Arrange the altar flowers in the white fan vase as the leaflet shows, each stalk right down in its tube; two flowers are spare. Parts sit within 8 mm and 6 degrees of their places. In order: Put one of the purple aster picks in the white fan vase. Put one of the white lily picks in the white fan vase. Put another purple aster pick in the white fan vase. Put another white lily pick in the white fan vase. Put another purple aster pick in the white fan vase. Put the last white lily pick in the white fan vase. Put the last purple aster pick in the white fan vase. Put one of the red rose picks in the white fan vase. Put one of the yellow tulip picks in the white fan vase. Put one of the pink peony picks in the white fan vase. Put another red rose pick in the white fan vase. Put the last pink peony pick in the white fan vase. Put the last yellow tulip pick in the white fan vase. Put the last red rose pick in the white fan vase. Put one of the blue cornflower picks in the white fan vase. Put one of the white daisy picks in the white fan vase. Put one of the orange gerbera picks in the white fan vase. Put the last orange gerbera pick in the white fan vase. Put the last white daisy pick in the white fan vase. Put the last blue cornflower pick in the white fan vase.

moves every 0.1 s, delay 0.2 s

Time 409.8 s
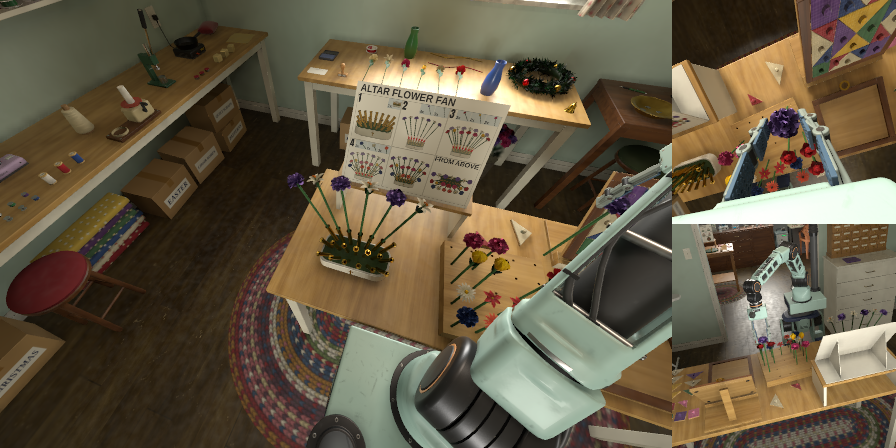C555 R661605344501599515593504464050e585519292

R453498522502484503500
R452501523502484504500
R452501523502484504500
R452500520502484504500e485494501
R453498516503484504500
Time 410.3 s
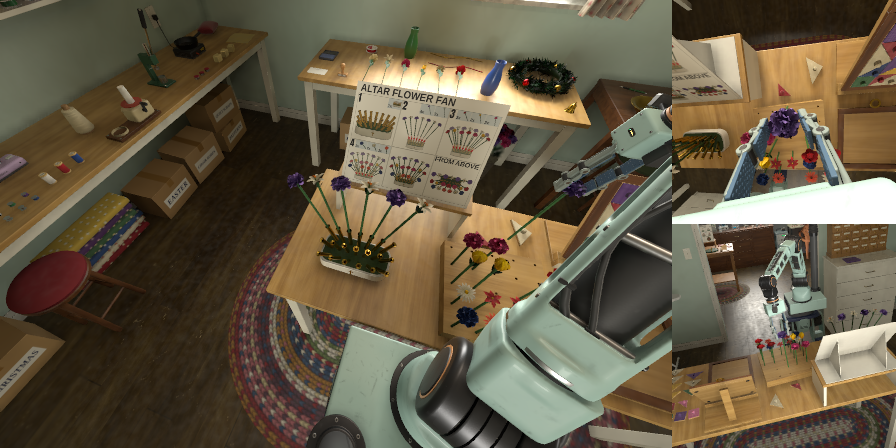C555 R636604355492598517599509493050e575513290

R456497505504484505500
R459496494505484506500
R461494485506485508500
R462494481506485509500
R463495480507485508500
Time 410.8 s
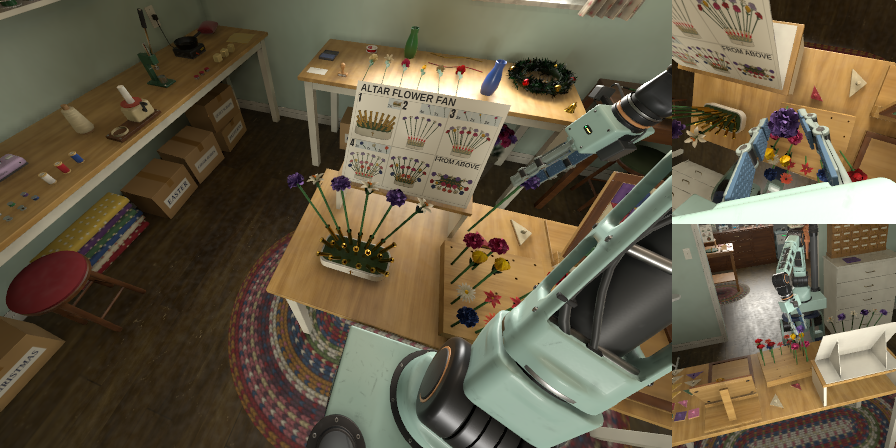C555 R611602356477595521595518525050e568507283

R463495481507485508500
R463495482506484509500
R465497483506485509500
R465499486506486508500
R466502488505487507500
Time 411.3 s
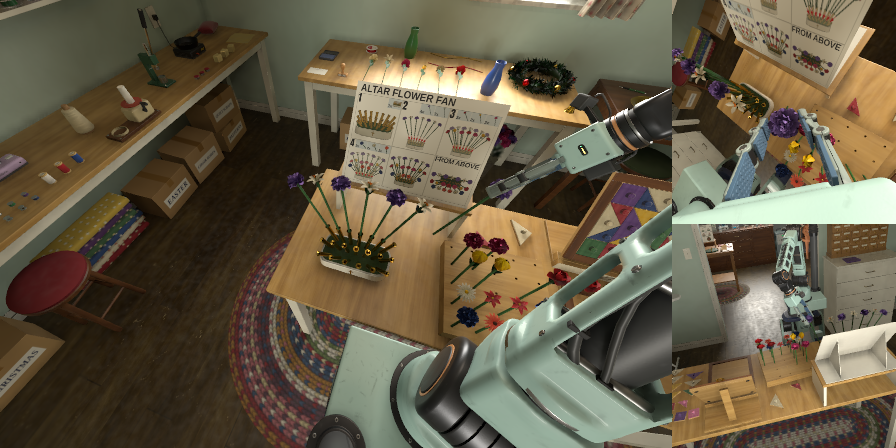C555 R591600346457587523580526553050e564502274

R472508492504490505500
R478512496503493504500
R486512498
R492510500
R497506500
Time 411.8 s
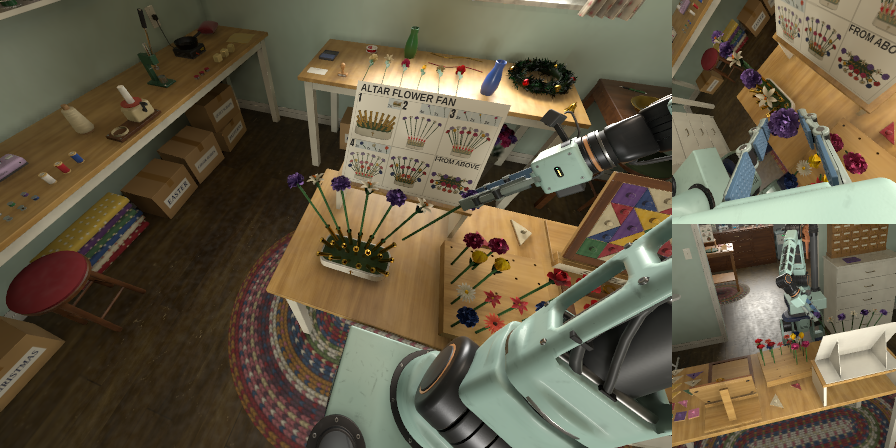C555 R577604342446582521568528567050e563502273

R499502501
hold
R500500500500499500500
hold
hold
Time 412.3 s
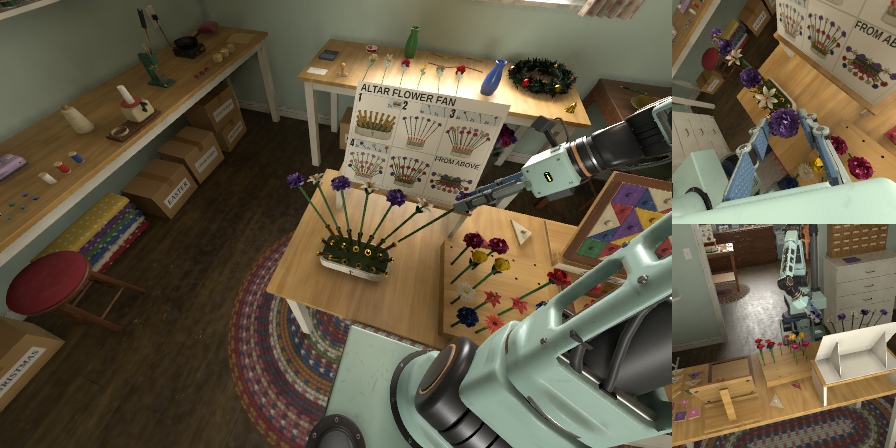C555 R576606342446582521568528568050e563502273

R500501500
R499503500
R497506500
R496509500499500500500
R495510500
R494511501
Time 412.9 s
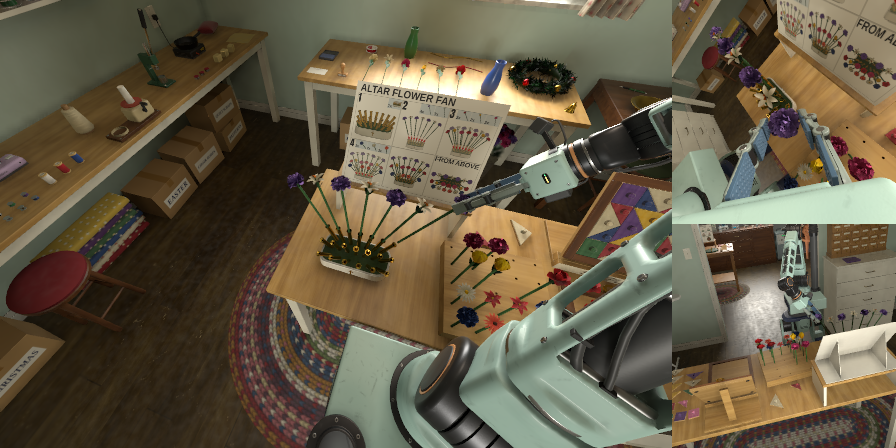C555 R575608342446582520568528568050e564502274

R493513502
R493515502
R491517501500500500500
R491517501
R493514501
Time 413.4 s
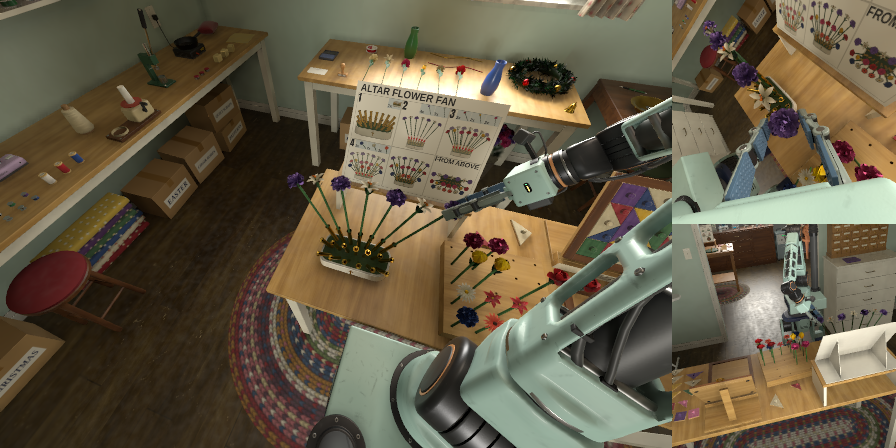C555 R571615343446582520568528568050e565503277

R495511501
R497507501
R497505500
hold
R496505501
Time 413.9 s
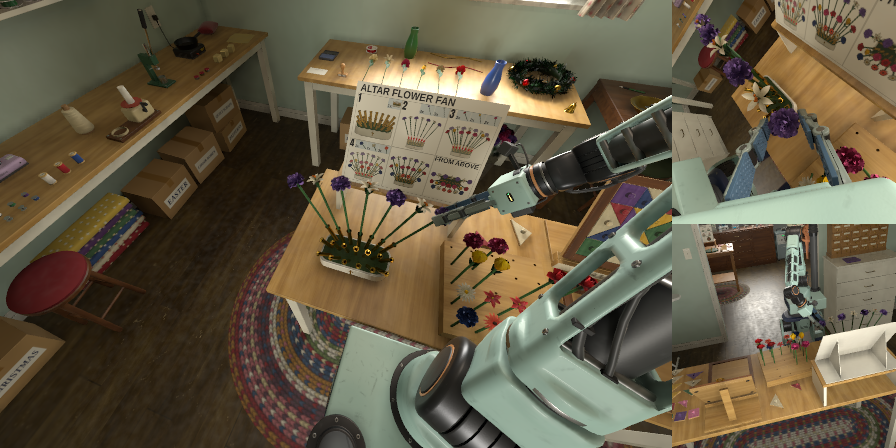C555 R569621343446581520568528568050e566504279

hold
hold
R496505501500500500518
hold
hold
R499501500500500499500
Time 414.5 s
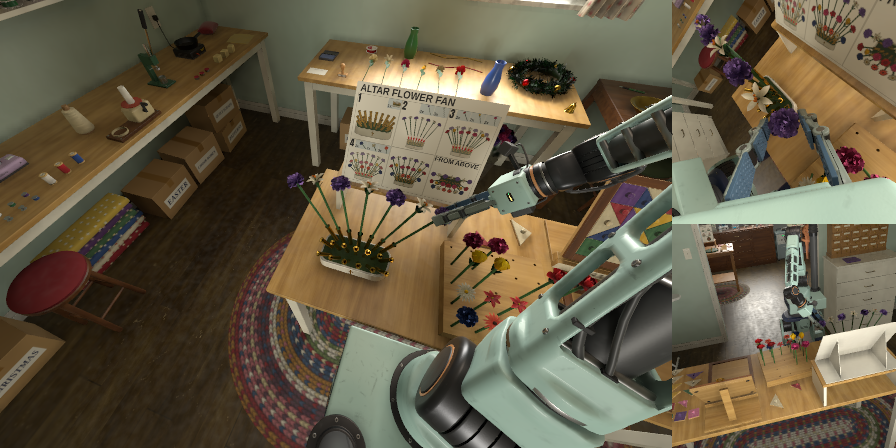C555 R568622343445581520568529568057e566505279

R501499499
hold
hold
hold
R502497499
R504493499
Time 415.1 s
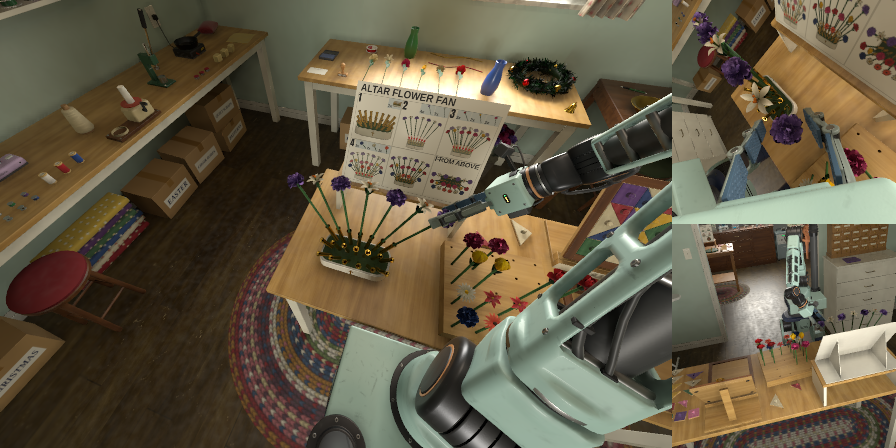C555 R568622343446582520568528568069e566504279

R509485498
R516478496
R526478492499501499500
R535483489499502497504
R541494486499503496500
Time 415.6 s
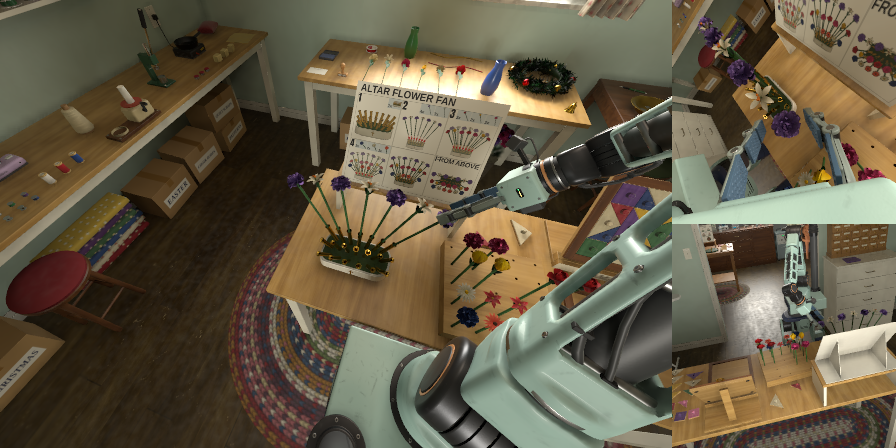C555 R574614342447582520568528568069e565503275

R546502484498503496500
R548506483498503495500
R549507483498504494500
R548507483498504494500
R549507483498504495500
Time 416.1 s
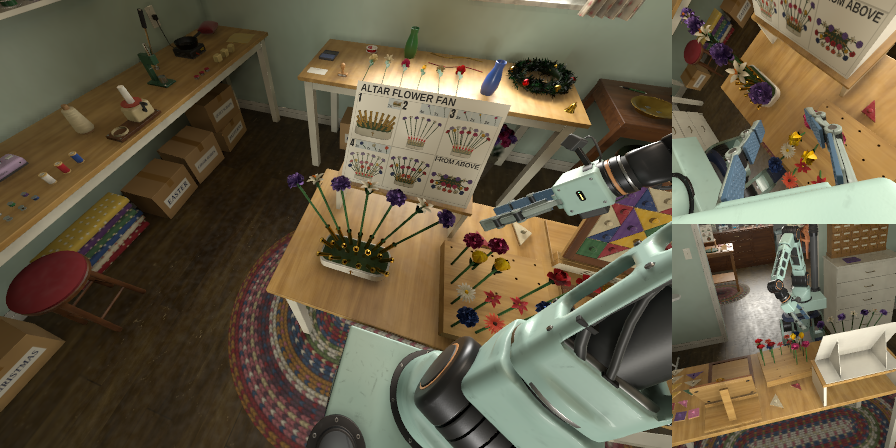C555 R598613333455587521574524563073e571505275

R549508483498504495500
R548508482498504494500
R549507482498504493500e516509505
R549507482498504494500e517511505
R548507483499504494500e518512503
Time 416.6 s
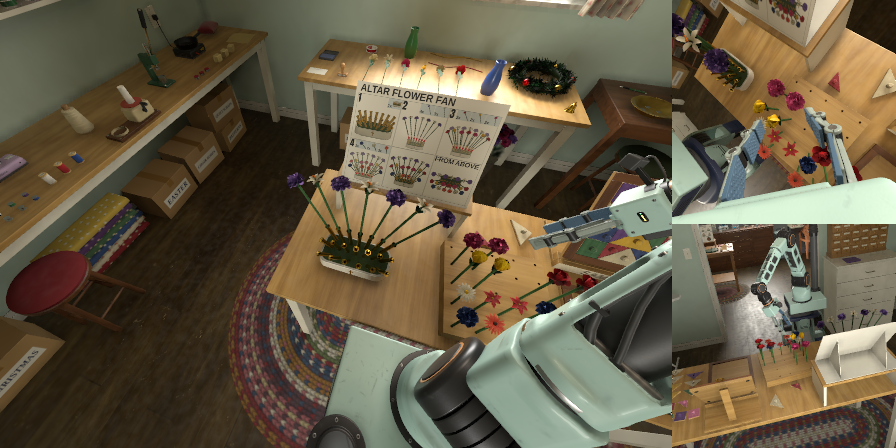C555 R625617324465591521581518556073e582510277

R548507483499504494500
R549507483498504494500
R548507483498504494500
R548507483498504494500
R546508483499504494500
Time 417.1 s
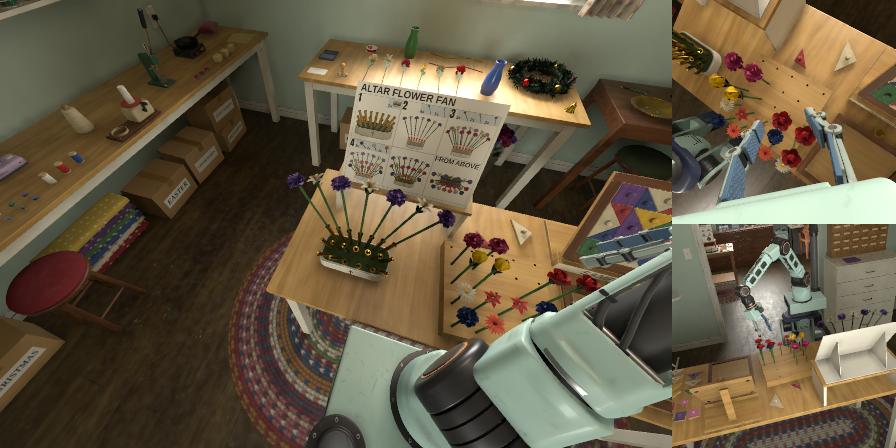C555 R653620314476595520586512549073e594518278

R540510486499504494500
R532510489499503495500
R518509494499502497500
R509509497
R503506499
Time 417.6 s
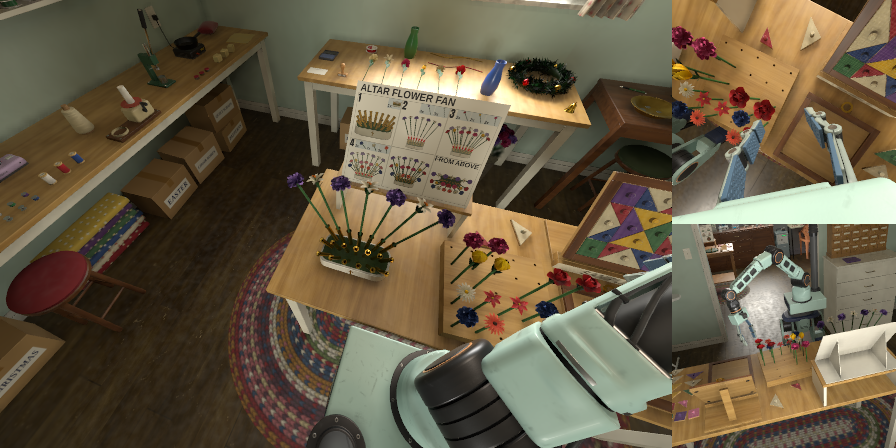C555 R674625306485597518590505544073e604527278

hold
hold
hold
hold
B499500501
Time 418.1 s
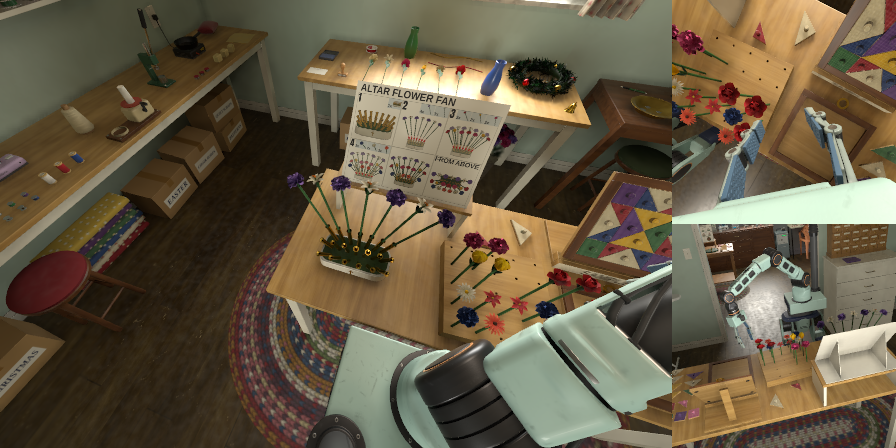C555 R675627306486597518590504543073e604528278

B493499509
B482498525
R499500499 B470497541
B460496554
B454495562
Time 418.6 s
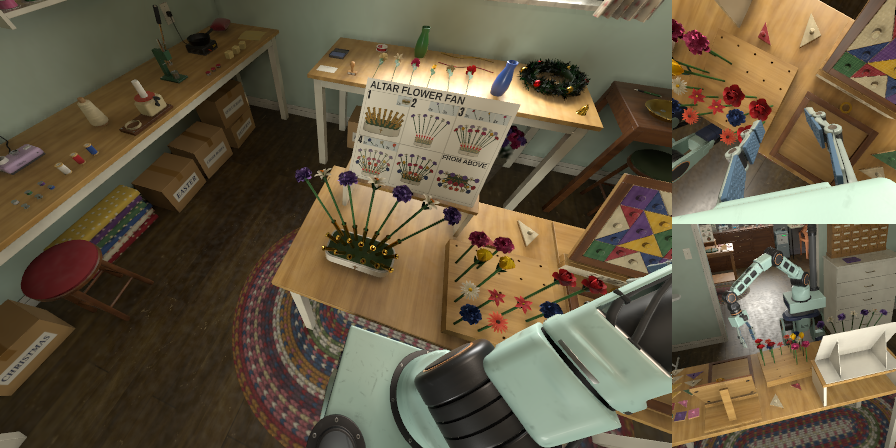C555 R675627306486597518590505543073e604528277

B454495564
B456495562
B462495552
B472497539
B484498523
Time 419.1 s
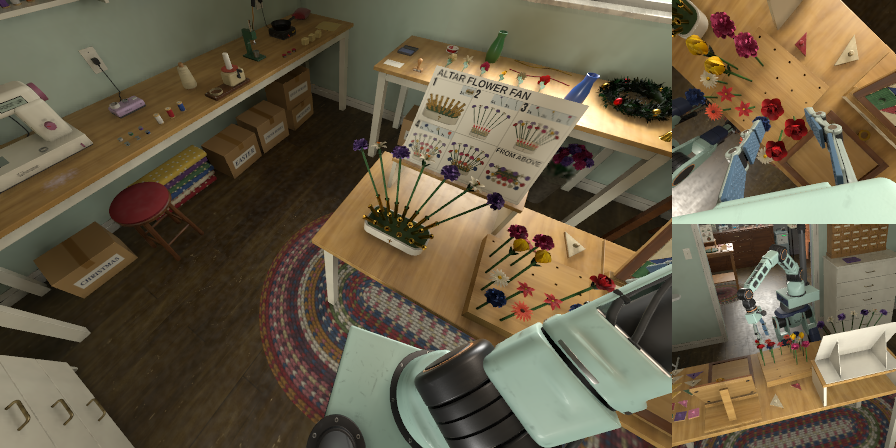C555 R675627306487597518590504543073e605528278

hold
hold
hold
hold
hold
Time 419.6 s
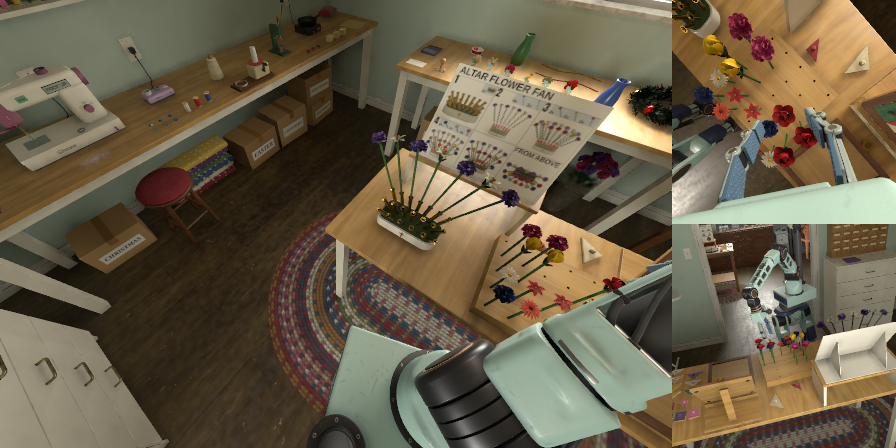C555 R675627306486597518590505543073e604528278

hold
R499503501
R498507502
R496514503
R495520503
R496523502
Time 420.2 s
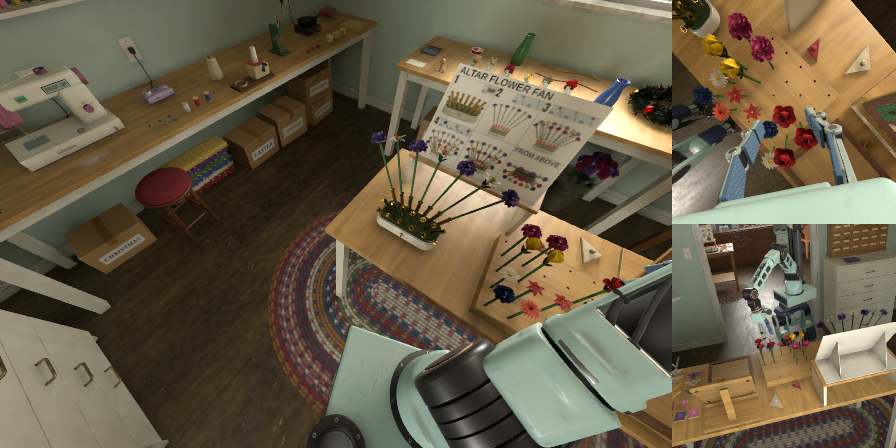C555 R675629306486597518590505543072e605528278

R498523501
R499521500
R500515500
R500509500
R500505500
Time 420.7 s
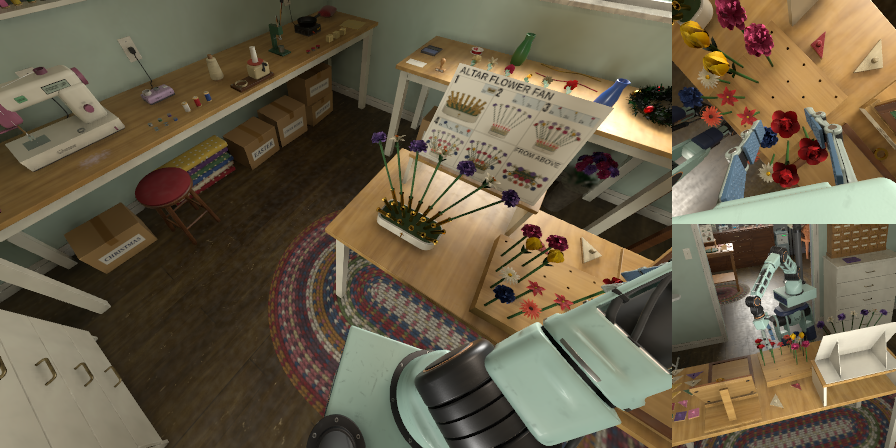C555 R673641307486597518590505543073e607532279

hold
R500500500
R500500500500500500472
hold
R500500500
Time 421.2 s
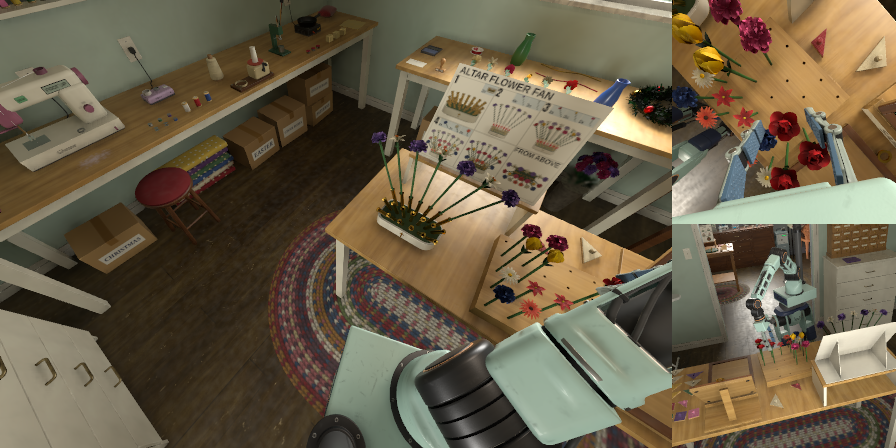C555 R673643307486597518590505543073e607532280

hold
hold
hold
R500500500500500500491
hold
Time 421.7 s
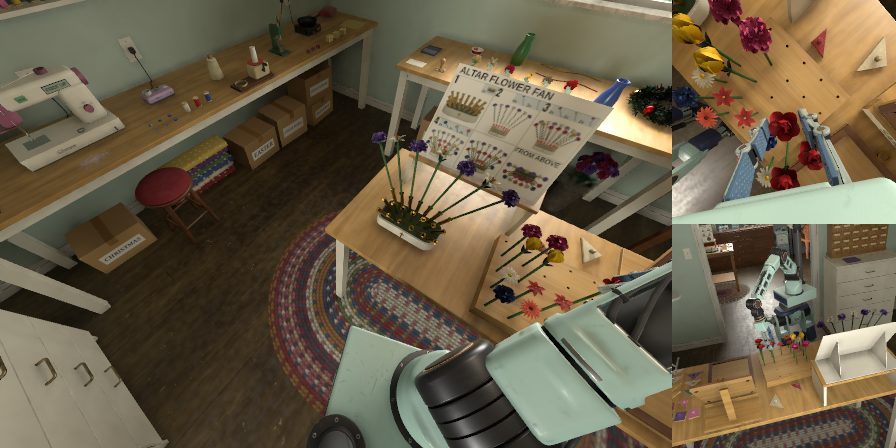C555 R673643307486597518590505543051e607532280

hold
hold
hold
R500498500
R500495500
R500488500
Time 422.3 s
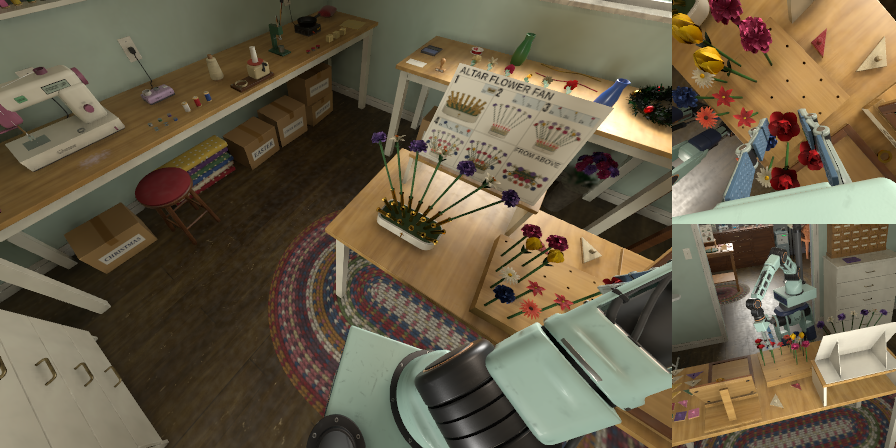C555 R673643307486597518590505543051e607532279

R501480500
R501468500500501500500
R501459500
R502453501500501500500
R502450501
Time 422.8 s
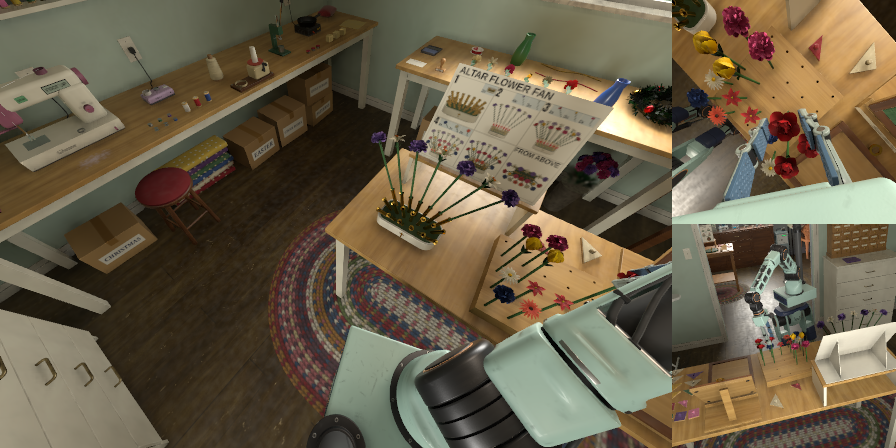C555 R673629307487597519591504542051e603527278

R499451501500502501500
R496453502500502500500
R485465504499502500500e481484501
R474476507499502500500e473480502
R462488511500502499500
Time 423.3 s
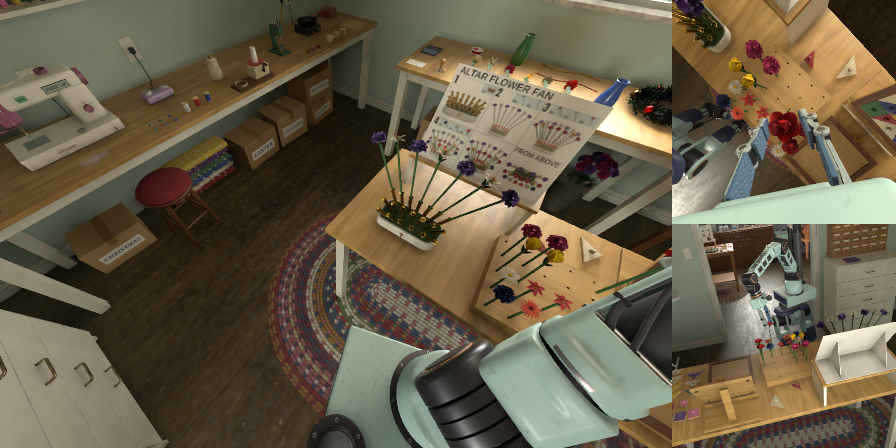C555 R671604308488598519592504539051e595519276

R454495512500502499500
R450499513499502499500
R450499513499502499500
R450500513499502499500
R449500514499502500500
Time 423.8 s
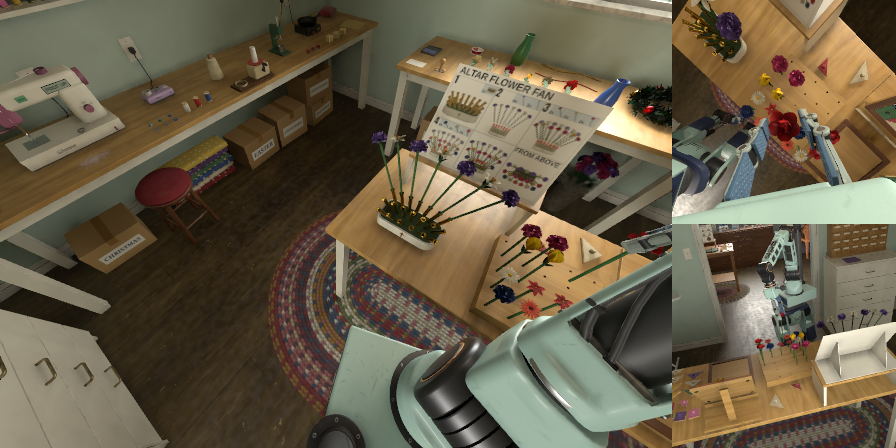C555 R649601314492598519594501535051e578507274

R451500515499502499500
R452500516499502498500
R453500520499502498500
R455502524499502497500
R458504528499502495500
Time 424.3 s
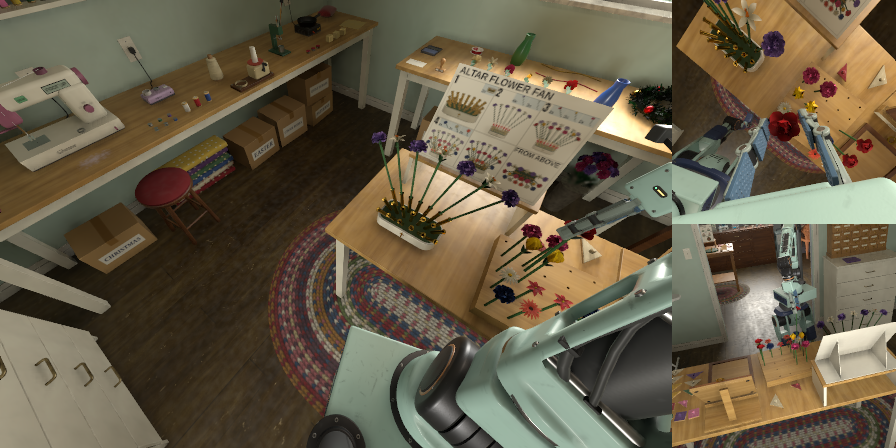C555 R619601324497598518595498531051e556498264

R459504530499502494500
R459503531499502495500
R458504531499502495500
R459505531500501494500
R459505531500502494500
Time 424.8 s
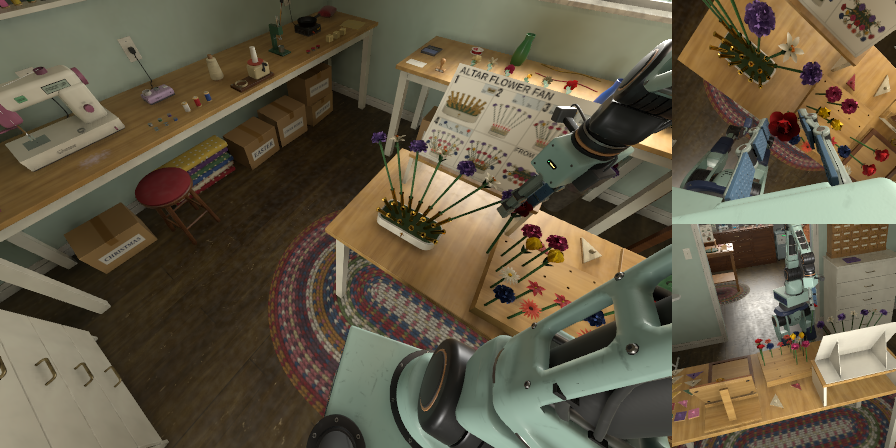C555 R598603339507599515596489527051e549497262

R459505531499502495500
R459505532499502495500
R460506531500502495500
R460506531500502494500
R459506532500502494500
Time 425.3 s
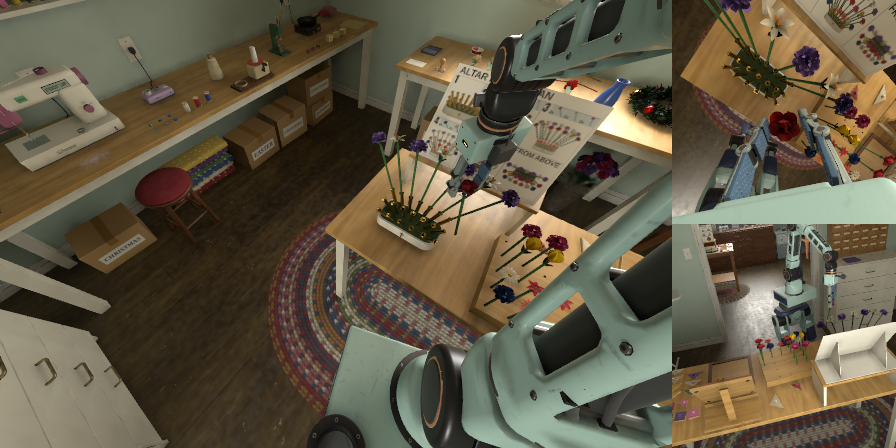C555 R573606357519597513595478524051e546499271

R459506532499501494500
R460507532499501495500
R460507531500502495500
R460507531500502494500
R460507532500501494500
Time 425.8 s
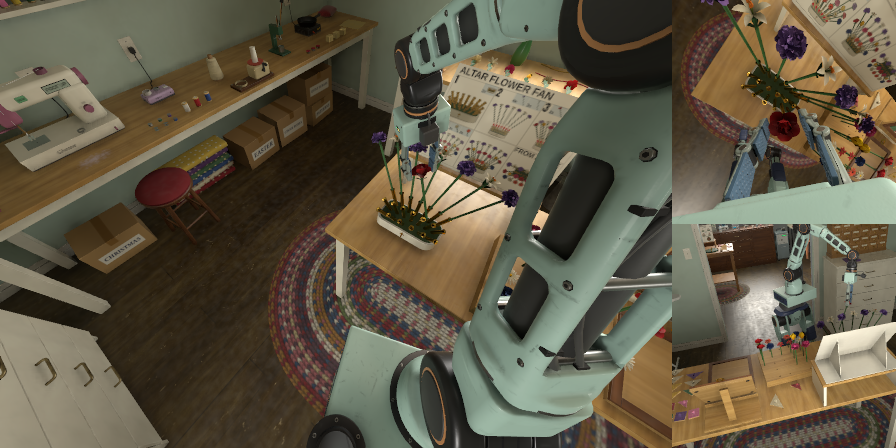C555 R550609375530595510592468521051e539505289

R460508532499501494500
R461508532499502494500
R461509532500502494500
R461509532500501494500
R463510530500501495500
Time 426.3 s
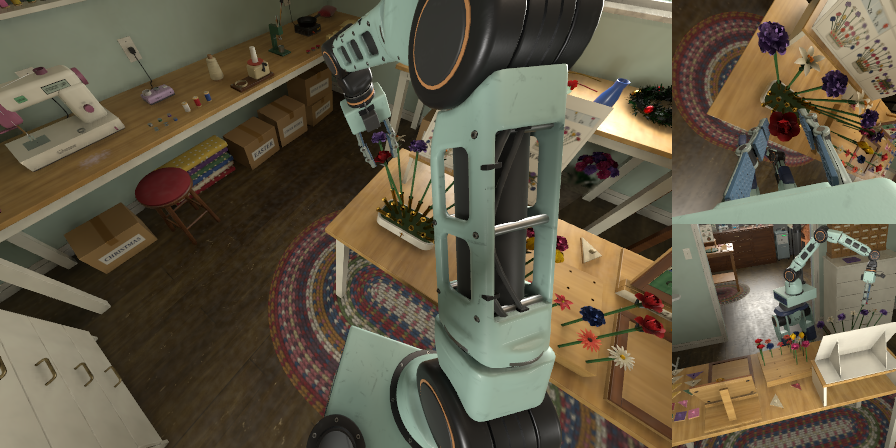C555 R528614393542591506589458518051e526521310

R468512528500501495500
R481514520501501496500
R492516511501500498500
R500513504501500499500
R504509501
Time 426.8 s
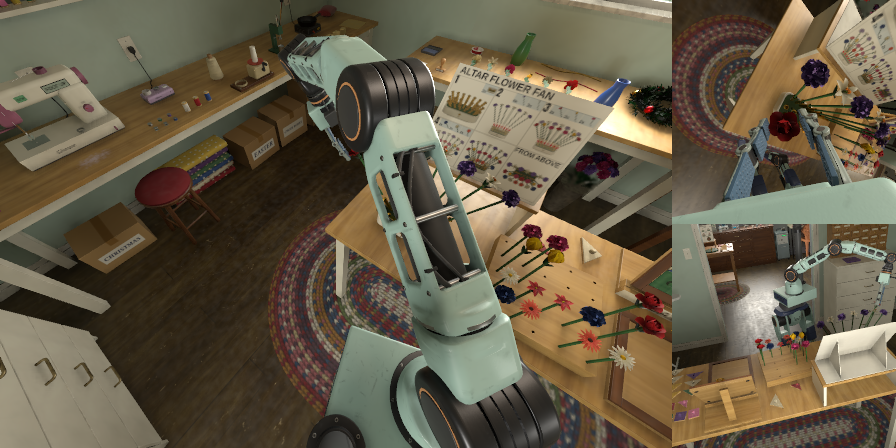C555 R514621405549587505585451517051e514541323

R503505500
R502502500
hold
hold
hold
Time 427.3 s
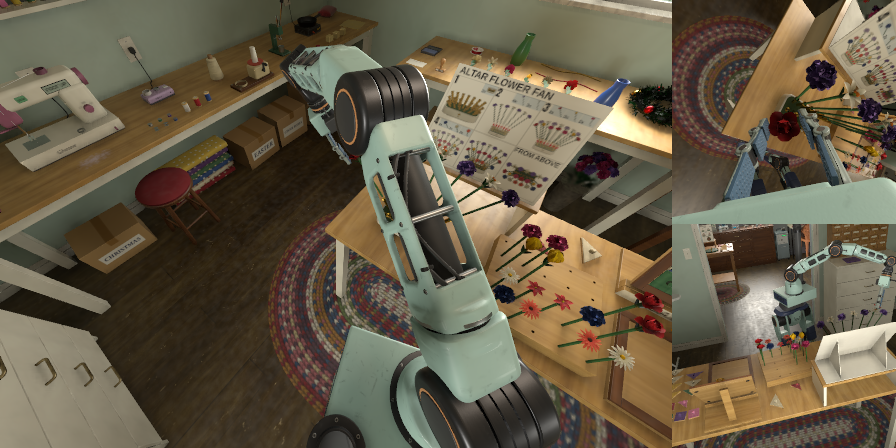C555 R515624405550587505585450516051e513542323

hold
hold
R501500500
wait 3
R500501501
R501502502
R503505502
R504508501
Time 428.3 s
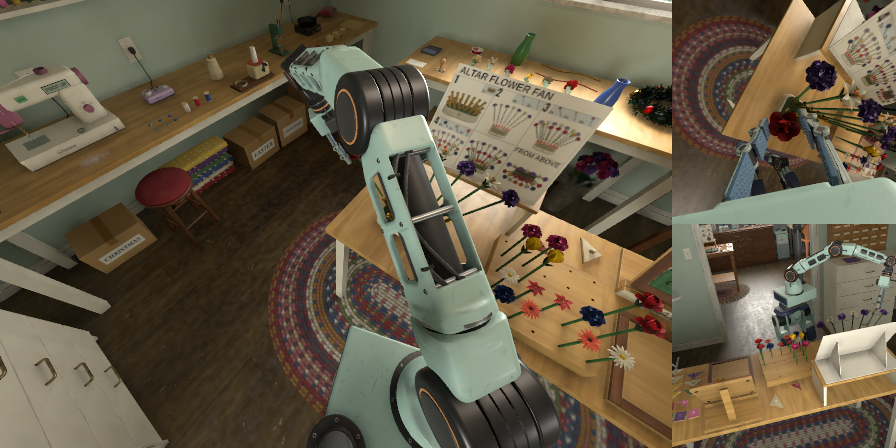C555 R515624405550587505585450516051e514542323

R505510500
R506510499
R508511498
R510514496
R510515496
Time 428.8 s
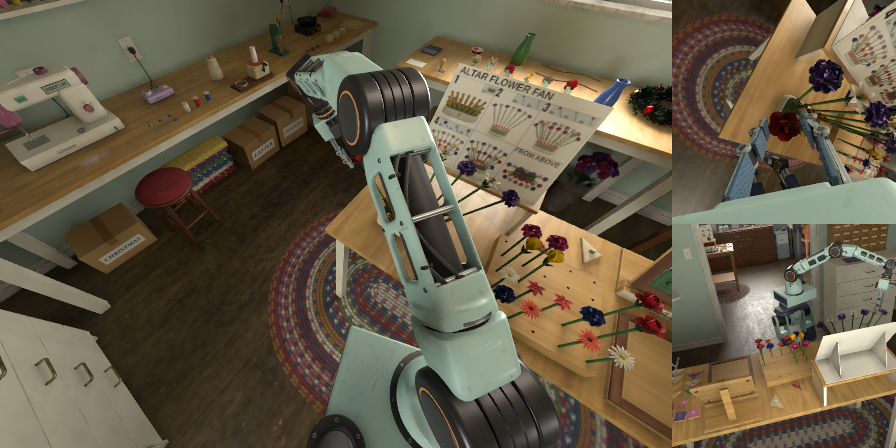C555 R518629405550587505585450517051e515543324

R510516497
R508513497499500500500
R507511498
R504506499
R503505498
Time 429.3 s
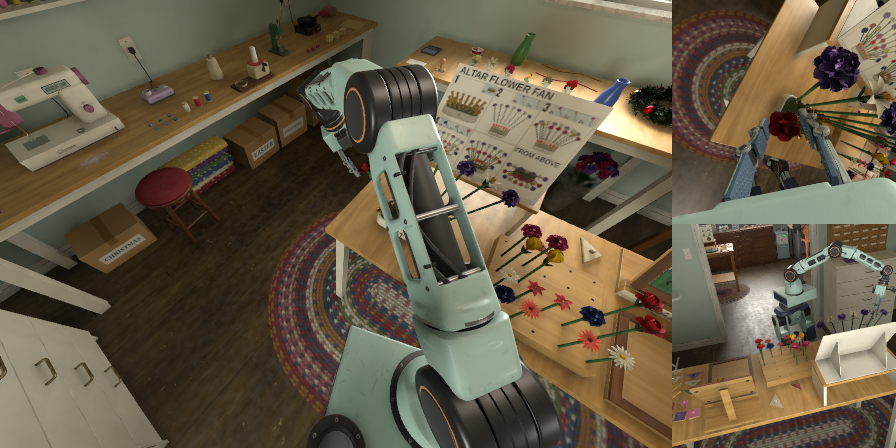C555 R523637404550587505585450517051e517542324

R503505499
hold
R504505499
hold
R504505499500500500519
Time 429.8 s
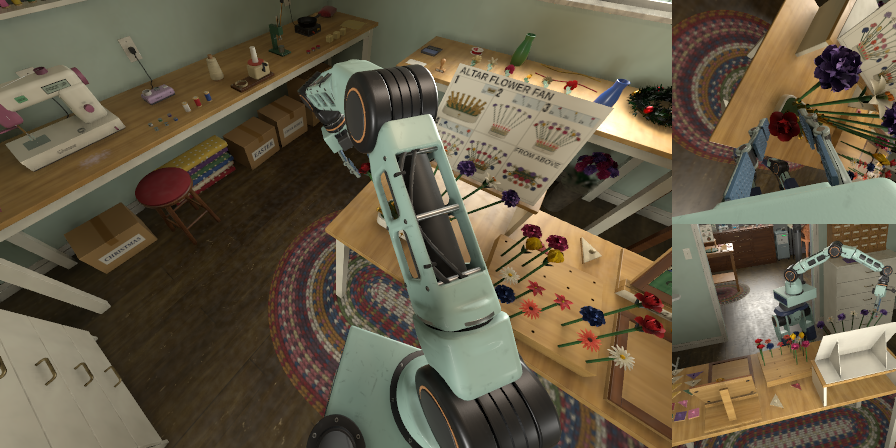C555 R523637404550587505585450517051e517542325

hold
hold
R500501500
hold
hold
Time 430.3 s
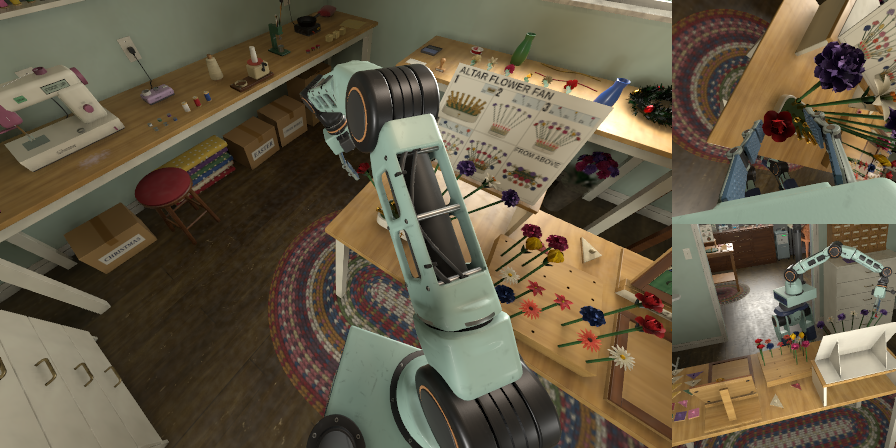C555 R524638403550587505585450517070e517542325

hold
hold
R498497501
R496493502
R490484503
R485476504
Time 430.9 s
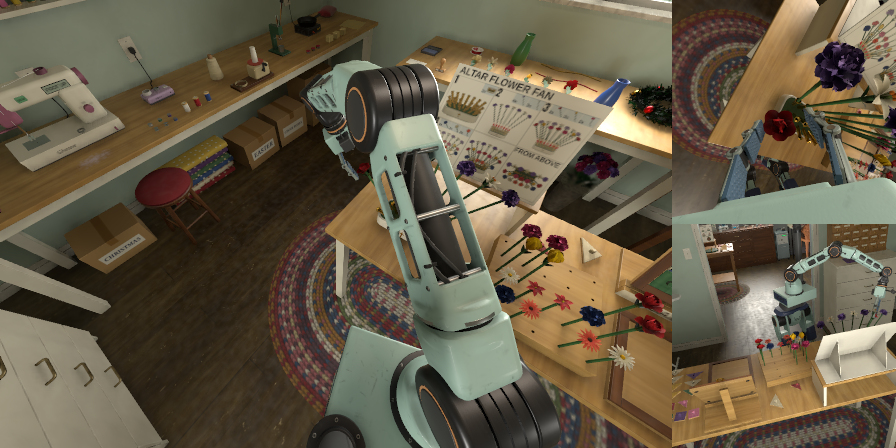C555 R523637404550587505585450517070e517542324

R485471502
R490471498500500501487
R504477489500500503500
R520487478500500504500
R532494470501500505500
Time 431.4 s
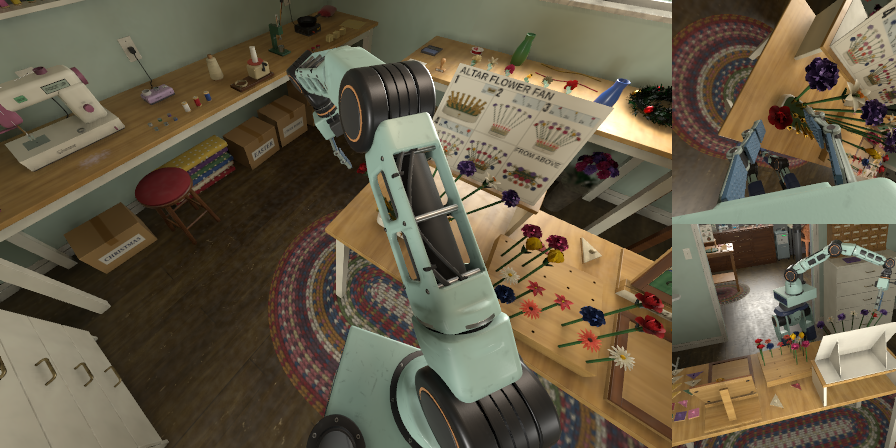C555 R517623404548587505586452517067e517537321

R537497467501500506500
R538498466500500507500
R538499466500500506500
R538499466500500506500
R538499466500500506500
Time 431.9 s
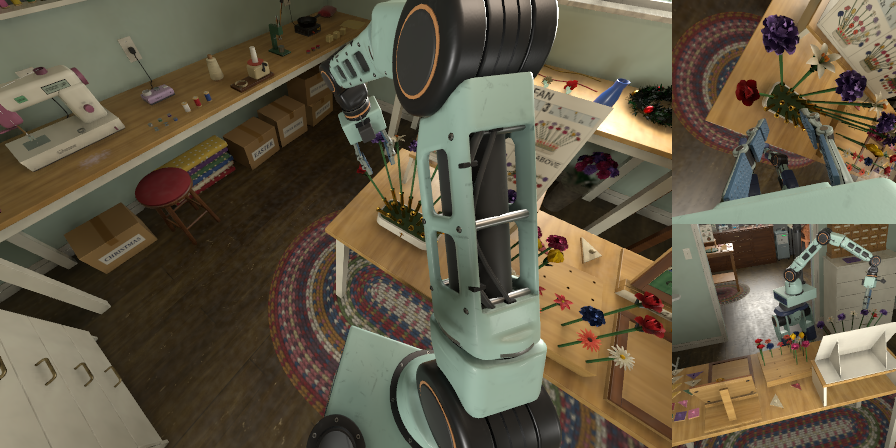C555 R534621389540591507590460517057e528519308

R539499466500500506500
R538499466500500506500
R537499466500500506500
R538499466500499506500
R538499466500499506500
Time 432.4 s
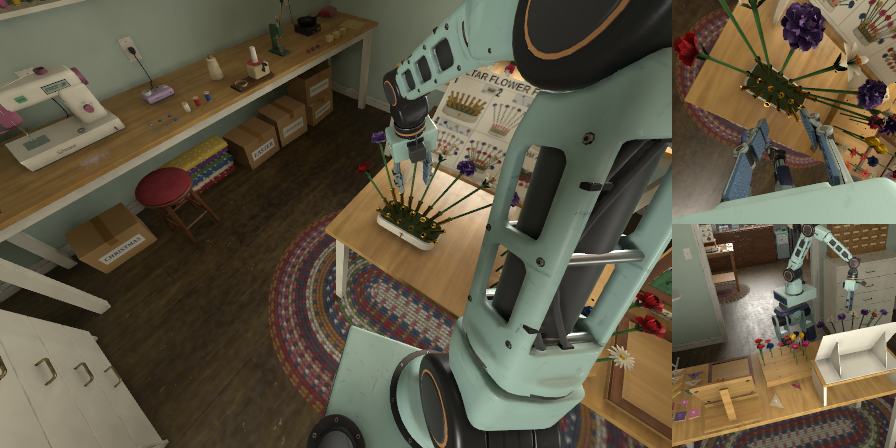C555 R557621368528596509594471517057e543504287

R538499467500500506500
R538499467500500506500
R538499468500500506500
R541499472500500506500
R543499478500500506500
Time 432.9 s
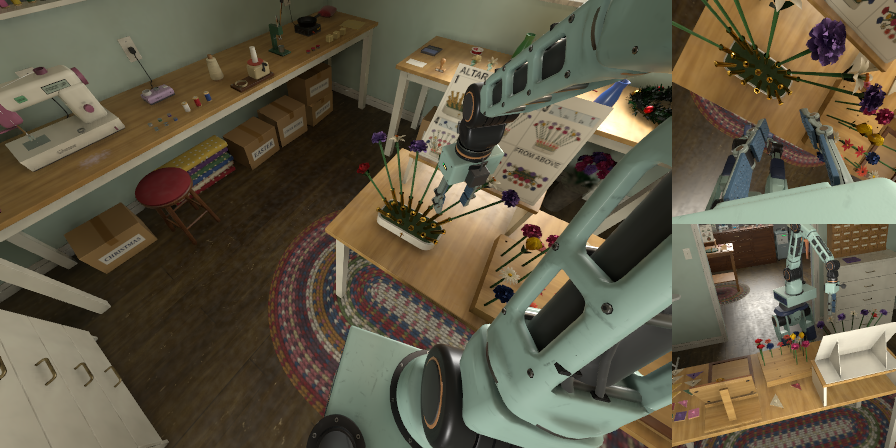C555 R578620350516598511597482518057e549499273

R547499484500500506500
R549499489501499505500
R550500491501499505500
R550500491500500506500
R550500492500500506500
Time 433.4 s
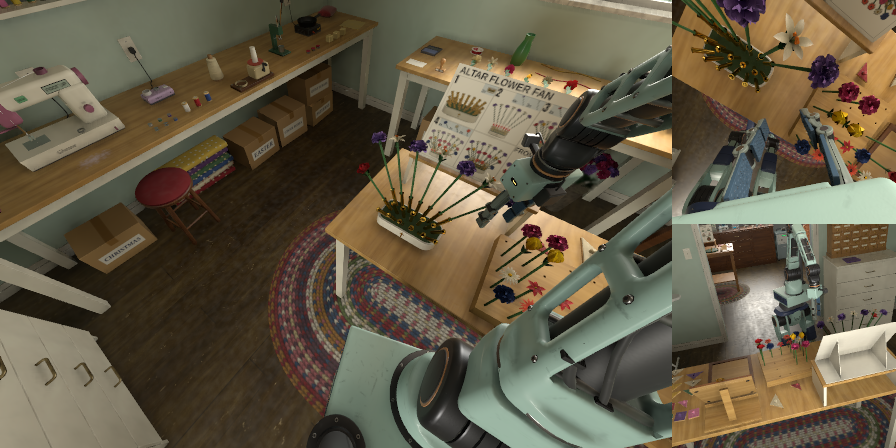C555 R604619340505599512598493518057e560501273

R548500492501499505500
R541503493501499504500
R532506494501500503500
R519507497
R508507499500500500500
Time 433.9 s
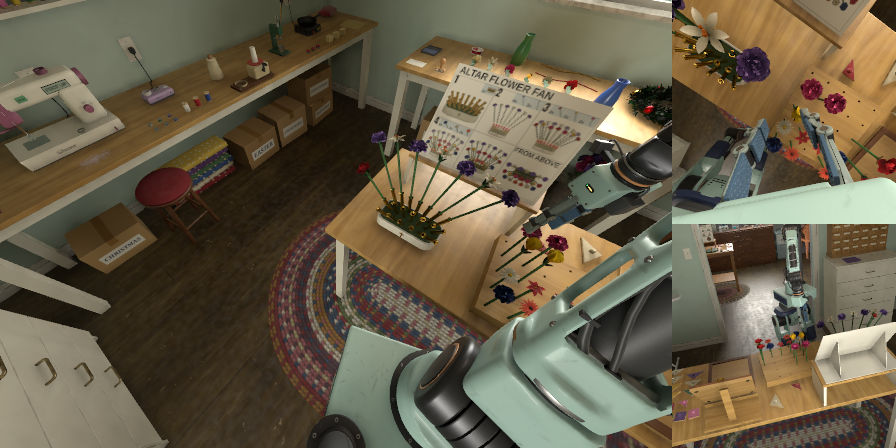C555 R629620336494599513598504520057e576508279

R502504499
R501502500
R500501500
hold
hold
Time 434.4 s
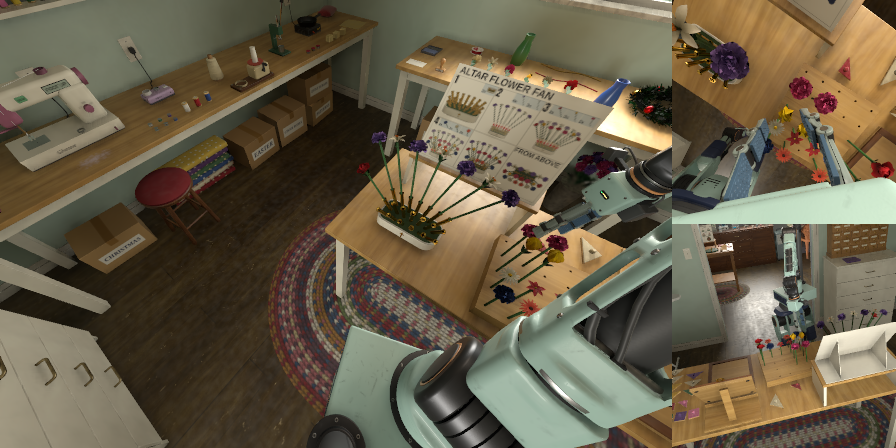C555 R633623335493599513598504519057e578509280

hold
R500503500
R500507500
R500515500
R500521501
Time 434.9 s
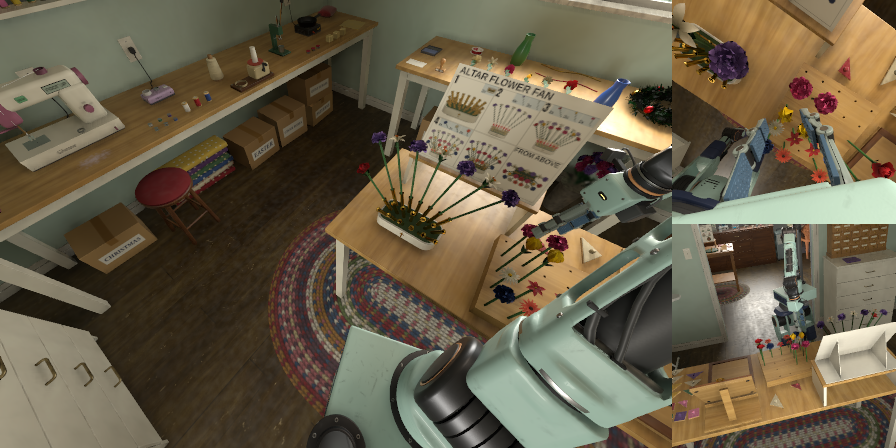C555 R633624335493599513598504519057e578510280

R500524501
R499524500
R499520500
R500515500
R500509500
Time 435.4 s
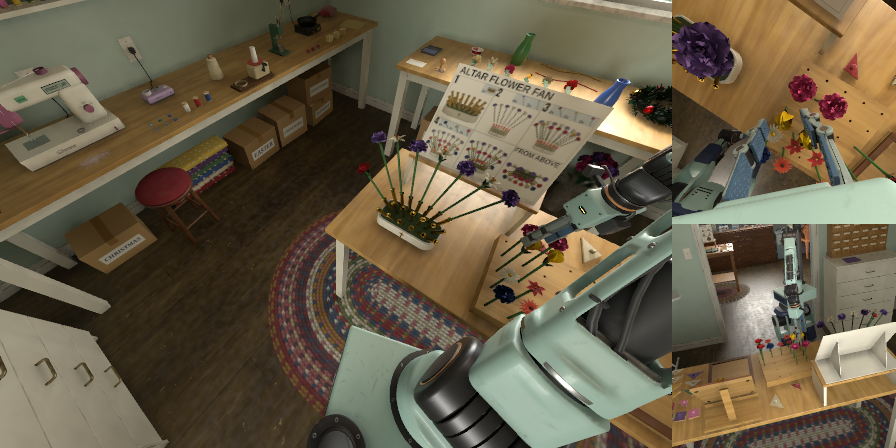C555 R633636335493599513598504519057e583513283

R499505500
R499502500
hold
R500500500500500500472
hold
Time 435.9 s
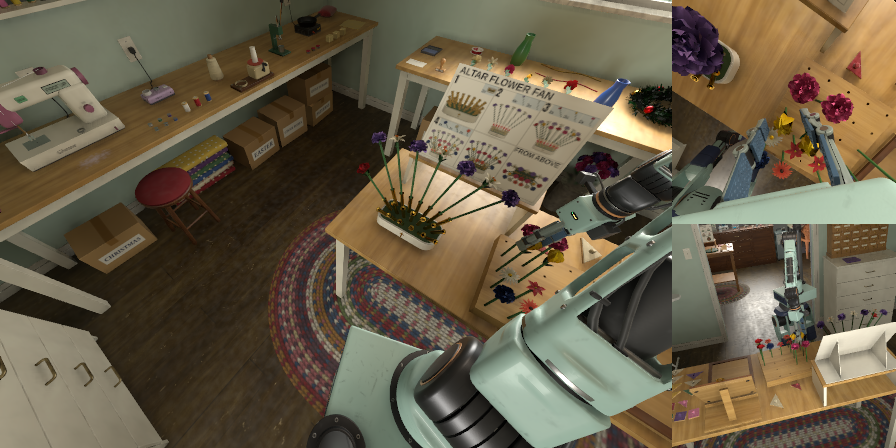C555 R633639335493599513598504519057e584514284

hold
hold
hold
hold
R500500500500500500493
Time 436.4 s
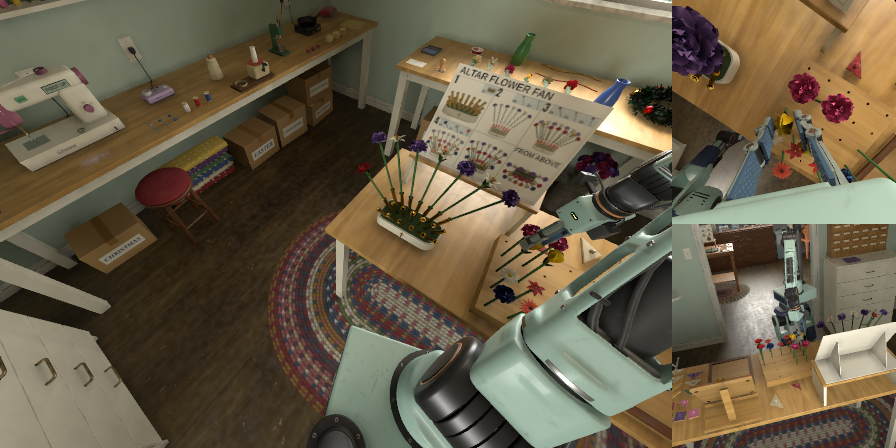C555 R633639335493599513598504519035e584514284

R500500500500500500504
hold
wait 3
R500498500
R500495500
R501487500
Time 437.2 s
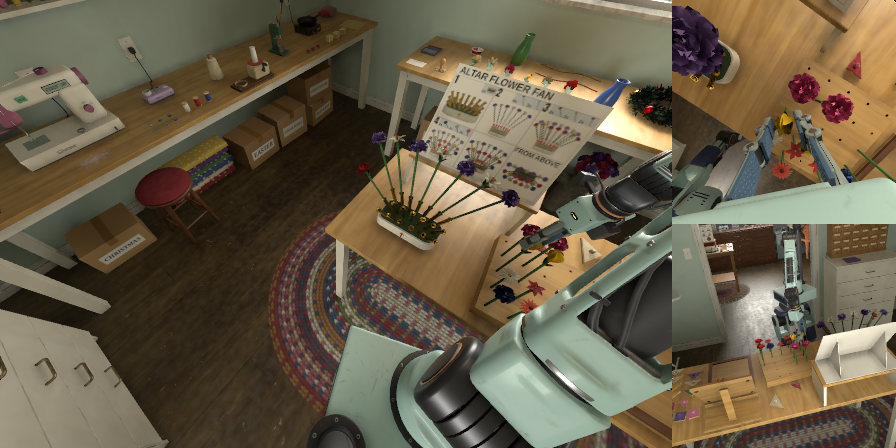C555 R632639335493599513598504519035e584514284

R501479500
R502469500
R501461501
R498457501500499500500
R492460502500498500500
